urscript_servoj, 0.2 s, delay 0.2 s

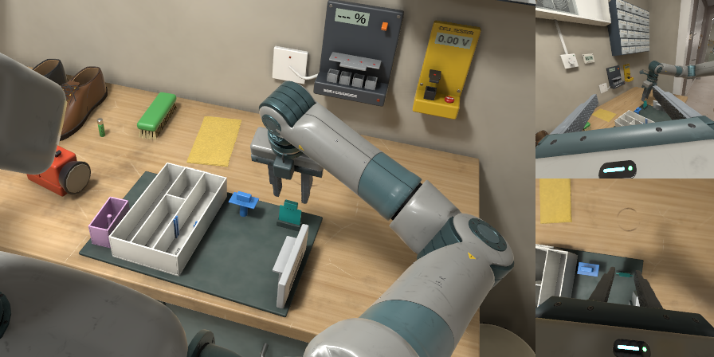R joints 68 28 -65 101 -126 100 67, 688 -132 102, 34 -3 -94, -9 -100 0, 45. L joints 13 40 32 135 -82 71 -11, 498 302 363, 64 -76 -7, -76 -64 3, 128. Torso joints 774. Base. Camera -114 -241 806, 75 15 -64, 23 -97 5
servoj([1.1929, 0.4841, -1.1363, 1.7712, -2.1990, 1.7456, 1.1776]) # right
rq_move(164) # right
servoj([0.2295, 0.6973, 0.5610, 2.3507, -1.4225, 1.2412, -0.1981]) # left
rq_move(0) # left
set_torso([0.774])
set_base([0.000, 0.000, 0.0000])

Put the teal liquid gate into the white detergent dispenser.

servoj([1.1672, 0.4829, -1.1606, 1.7656, -2.2326, 1.7116, 1.1581]) # right
rq_move(174) # right
